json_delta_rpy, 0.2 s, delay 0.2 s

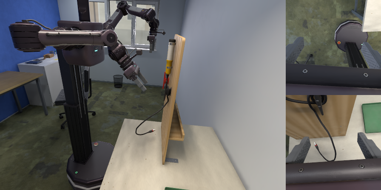R 527 -283 479, 67 8 -74, 12 -99 0, 90. L 463 326 562, 0 0 -100, 0 -100 0, 110. Base. Camera 652 -983 760, -16 89 -43, 98 21 6

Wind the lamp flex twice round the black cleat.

{"left": {"position": {"x": 0.3, "y": -0.2, "z": -0.1}}}
